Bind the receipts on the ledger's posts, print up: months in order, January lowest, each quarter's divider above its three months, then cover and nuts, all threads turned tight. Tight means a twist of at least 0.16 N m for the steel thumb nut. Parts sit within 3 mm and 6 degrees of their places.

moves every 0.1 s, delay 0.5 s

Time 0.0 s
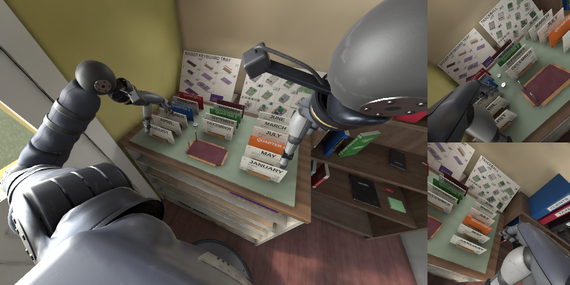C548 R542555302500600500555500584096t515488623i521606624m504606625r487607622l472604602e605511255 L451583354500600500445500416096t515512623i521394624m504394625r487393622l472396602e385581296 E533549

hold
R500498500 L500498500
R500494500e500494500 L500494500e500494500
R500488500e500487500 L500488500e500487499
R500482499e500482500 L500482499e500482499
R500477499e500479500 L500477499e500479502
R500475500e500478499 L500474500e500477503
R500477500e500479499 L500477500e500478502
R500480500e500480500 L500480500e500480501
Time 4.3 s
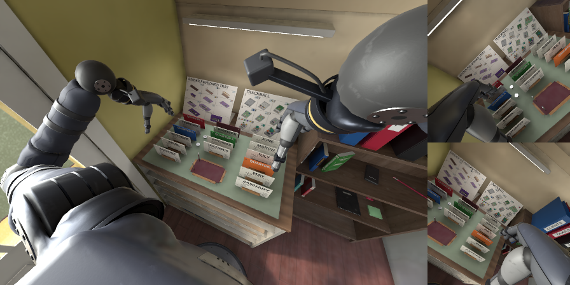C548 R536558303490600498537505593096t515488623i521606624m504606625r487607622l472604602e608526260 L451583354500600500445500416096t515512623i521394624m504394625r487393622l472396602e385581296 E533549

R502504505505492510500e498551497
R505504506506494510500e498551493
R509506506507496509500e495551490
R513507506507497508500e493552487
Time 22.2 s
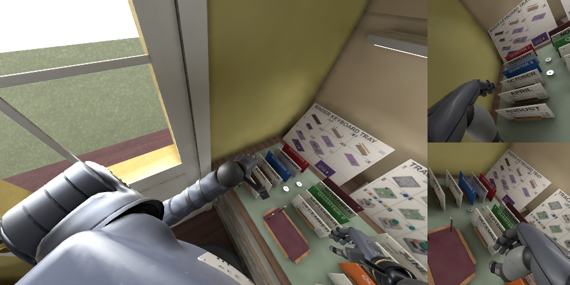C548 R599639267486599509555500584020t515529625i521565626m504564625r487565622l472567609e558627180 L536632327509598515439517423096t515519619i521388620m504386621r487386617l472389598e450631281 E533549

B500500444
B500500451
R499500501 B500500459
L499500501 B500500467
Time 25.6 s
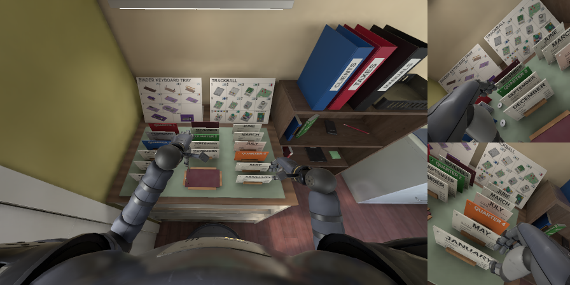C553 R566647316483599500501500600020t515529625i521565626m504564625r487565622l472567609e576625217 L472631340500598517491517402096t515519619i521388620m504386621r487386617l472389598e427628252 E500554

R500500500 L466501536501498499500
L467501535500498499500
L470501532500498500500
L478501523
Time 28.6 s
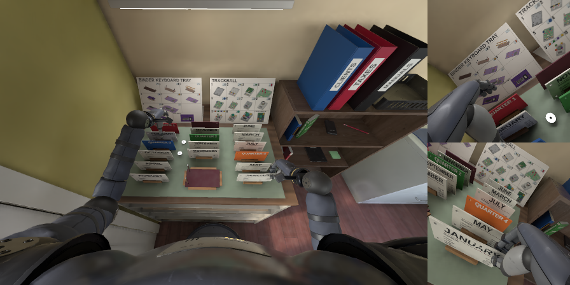C553 R566648317483598500502500600000t515540624i521554626m504555625r487548622l472551610e576625217 L438633377500598517498517402096t515519619i521387620m504386621r487386617l472389598e414617273 E500554

R492493552496500500500e497493560 L517498495506500500500
R492496551496500500500 L531495489511500500500
R490496550496500500500 L543494485516500500500
R485496549495500500500 L550494483518500500500
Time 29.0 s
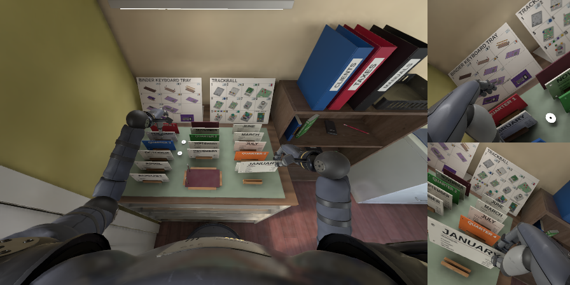C553 R566628323483598500502501600000t515540624i521554626m505555625r487548622l472551609e581627235 L438633377500598517498517402096t515519619i521387620m504386621r487386617l472389598e414617273 E500554

R477496547493500501500 L551493483519500500500
R467497542491500501500e483476548 L549493484519500500500e522511474
R459498535489500500500e491471545 L549494484518500499500e511506481
R453499524487500500500e494468541 L548495484518501499500e510504485
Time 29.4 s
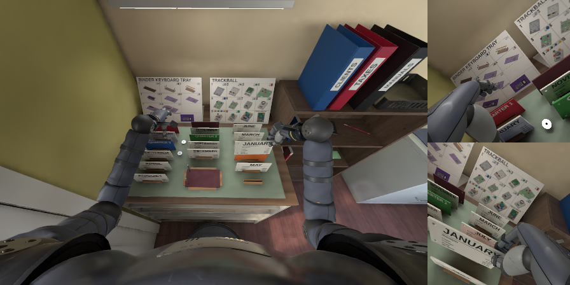C554 R562624345483598492502508600000t515540624i521554626m505555625r487548622l472551609e581623262 L445632375500596527498527404096t515519619i521387620m504386621r487386617l472389598e417620268 E500554

R451500515486500500500e491467537 L549495484519501500500e513504488
R450501510486500501500t502513495e487468533 L550494484519500500500e513502495
R453501507487500501500e484469529 L550495486519500500500e511500505
R465501504490500500500e487475521 L545500496517500500500e509498519
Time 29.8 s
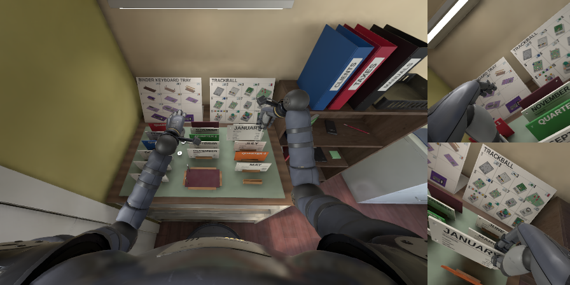C553 R552622365482596481502520598000t515540624i521554626m505555625r487548622l472551609e574614285 L467628369500585553499553415096t515519619i521387620m504386621r487386617l472389598e429628256 E500554

R477501502494500500500e492483513 L536506507514500499500e512496525
R489500501e497492506 L521508514508500499500
L508508515503500500500
L502505509
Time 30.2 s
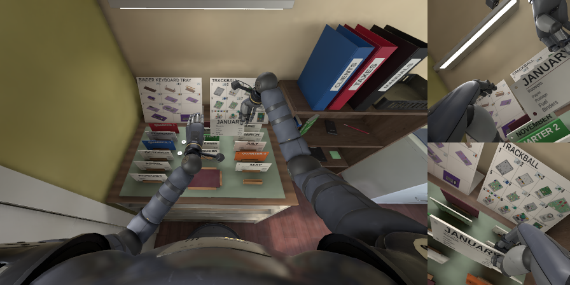C553 R532622373482590460501540591000t515540624i521554626m505555625r487548622l472551609e571599302 L489625362501567574499574433096t515519619i521387620m504386621r487386617l472389598e435629251 E500554

hold
R499500500
hold
L499500501500501500500t500496502i500504502m500504502r500504502l500509506
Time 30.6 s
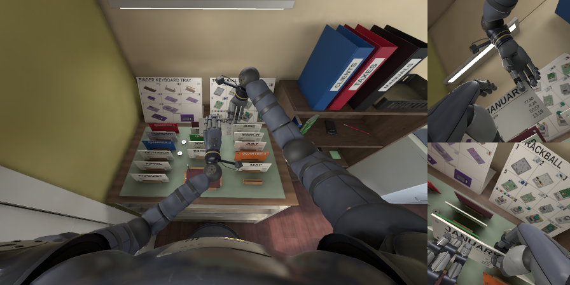C553 R521622373483585451502550587000t516540624i521554626m505555625r487548622l472551609e567591308 L505626364501551586499586449096t515519619i521387620m504386621r487386617l472389598e440628259 E500554

L499501505499503498500t500489505i500511505m500512504r500511504l500514509
L498501508498504496500t500489505i500511505m500512504r500511504
L497501507498504496500t500491503i500510503m500510502r500509502l500507504
L498500505499503498500t500493502i500508501m500506501r500507501l500502501
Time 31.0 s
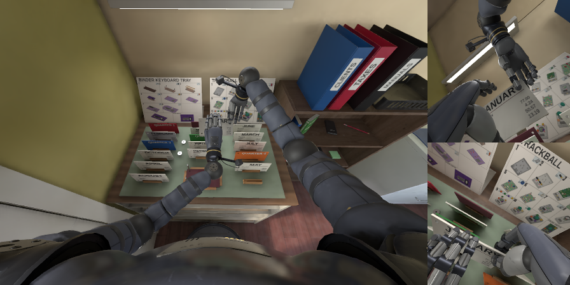C553 R521622374482586451501550587000t516540624i521554626m505555625r487548622l472551609e567591309 L505627367501550587499587450096t515519619i521387620m504386621r487386617l472389598e441628261 E500554

L499500503t500494500m500505500r500505500l500503501
L500500502500501499500i500504500m500505500r500505500
Lt500509498i500499500m500504500r500505500
Lt500497501i500501500m500499500r500506500l500499500
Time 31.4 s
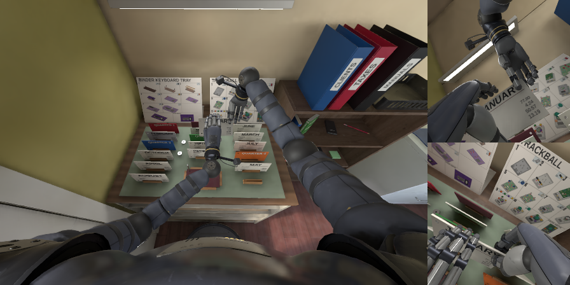C553 R520622374482586451501550587000t516540624i521554626m505555625r487548622l472551609e567591309 L505628368506551586500586449096t515511623i521396625m504396625r487395621l472401605e439627262 E500554

Lt500494501i500501500m500499500
Li500502500
Rt502509497i499492497m500497499 Lr500501500
Rt501503499i500497499m500499499
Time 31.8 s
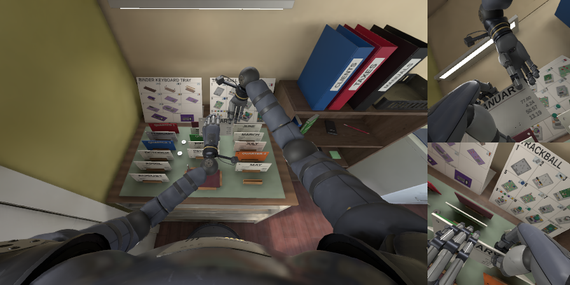C553 R520622374482586451501550587000t516540624i521554626m505555625r487548622l472551609e567591308 L504628370510552585500585448087t515505624i521403625m504403625r488402621l472407608e438627263 E500554

Rt500499500i500501500m500501500r500501500l500501500e504497501
R500500500t500498500i500502500m500502500r500503500l500503500
Rt500497500i500504500m500503500r500504500l500504500
Rt500496500i500504500m500504500r500505500l500505500
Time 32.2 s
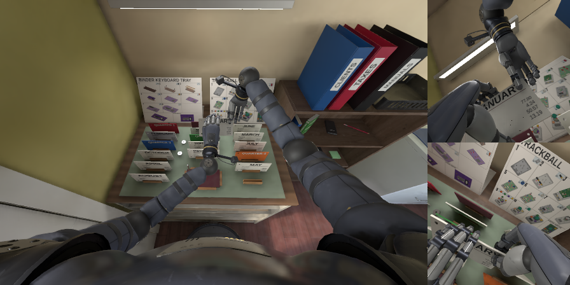C553 R521622374482586451501550587000t516540624i521554626m505555625r487548622l472551609e567591309 L504628370510552585501585448087t515506624i521404625m504404625r487406621l472407608e438627263 E500554

Rt500492500i500508500m500507500r500509499l500511500
Rl500509500
Rr500509500
Rr500507501l500505500
